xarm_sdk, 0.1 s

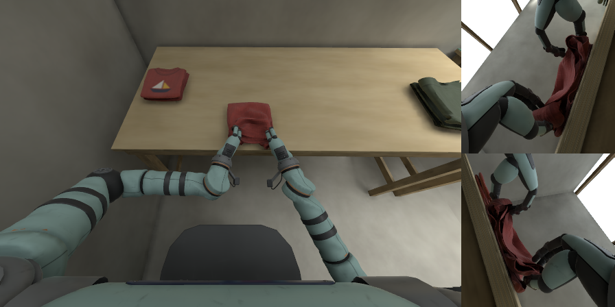R 488 -146 39, 88 -1 -47, 42 44 79, 22, tips 13 22 104, 17 57 105, 3 56 105. L 496 -9 38, 88 -1 -47, -42 46 -78, 22, tips 13 -22 104, 18 -57 105, 3 -57 105. Base. Head 0 50. Camera 162 0 496, 49 0 -87, 0 -100 0
right.set_servo_cartesian([487.6, -146.1, 39.1, 120.8, 23.3, 102.7])
right.set_gripper_position(236)
right.move_thumb(12.6, 21.8, 104.2)
right.move_index(17.3, 57.1, 104.9)
right.move_middle(3.2, 56.4, 105.3)
left.set_servo_cartesian([496.2, -9.2, 38.2, -121.0, 23.7, -104.2])
left.set_gripper_position(234)
left.move_thumb(13.0, -22.0, 104.3)
left.move_index(17.7, -56.8, 105.3)
left.move_middle(3.5, -56.9, 105.1)
base.move(0.0, 0.0, 0.0)
head.move(0.0, 50.1)

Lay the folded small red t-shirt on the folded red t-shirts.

right.set_servo_cartesian([485.5, -145.2, 38.8, 121.9, 23.1, 103.2])
right.set_gripper_position(234)
right.move_thumb(12.6, 21.9, 104.2)
right.move_index(17.5, 57.3, 104.7)
right.move_middle(3.2, 56.4, 105.4)
left.set_servo_cartesian([494.1, -8.3, 37.9, -122.2, 23.4, -104.6])
left.set_gripper_position(232)
left.move_thumb(13.0, -22.2, 104.3)
left.move_index(17.9, -57.3, 105.3)
left.move_middle(3.6, -57.7, 105.2)
